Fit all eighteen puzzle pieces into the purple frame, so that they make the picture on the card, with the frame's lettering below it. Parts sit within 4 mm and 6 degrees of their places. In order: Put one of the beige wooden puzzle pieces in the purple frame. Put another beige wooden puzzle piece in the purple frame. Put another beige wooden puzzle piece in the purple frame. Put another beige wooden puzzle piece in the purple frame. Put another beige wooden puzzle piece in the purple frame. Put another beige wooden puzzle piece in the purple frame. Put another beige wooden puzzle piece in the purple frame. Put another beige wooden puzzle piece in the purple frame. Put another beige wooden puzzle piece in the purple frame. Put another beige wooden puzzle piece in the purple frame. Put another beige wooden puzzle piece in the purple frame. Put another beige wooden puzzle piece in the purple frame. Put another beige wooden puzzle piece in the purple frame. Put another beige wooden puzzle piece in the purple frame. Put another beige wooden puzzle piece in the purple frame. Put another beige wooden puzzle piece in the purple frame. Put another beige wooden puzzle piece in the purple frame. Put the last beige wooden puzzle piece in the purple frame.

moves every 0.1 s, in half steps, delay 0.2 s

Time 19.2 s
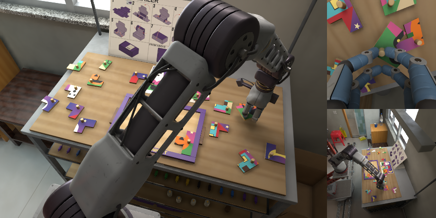C551 R573677384501600500562500579006t518490646i518512646m482506643r482494643e515554334

R355500483498520501500
R355500483498520501500
R355500483498520501500
R357500484500520503500
R355500483501520502500
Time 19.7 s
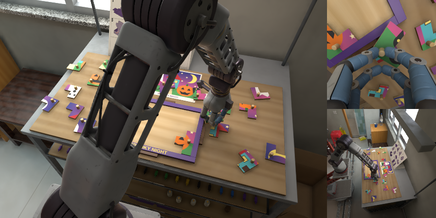C551 R536677380501600500574499567006t518490646i518512646m482506643r482494643e496541332

R357500484501518502500
R357498484501518502500
R357500484500520503500
R354500484498520501500
R354502484498520501500
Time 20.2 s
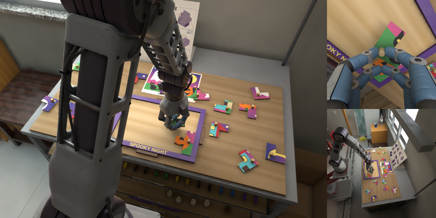C551 R500677376501600500584499554006t518490646i518512646m482506643r482494643e478534329

R355504485501520502500
R368508485501520502500
R389512488500516503500
R418514493500512503500
R446518495500508503500
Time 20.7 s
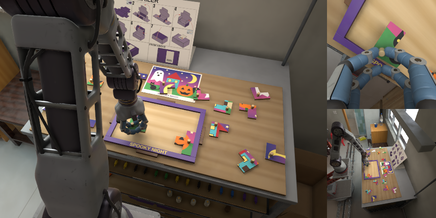C551 R466678371501600500592499539006t518490646i518512646m482506643r482494643e461532328

R470514499
hold
hold
R500500500
hold
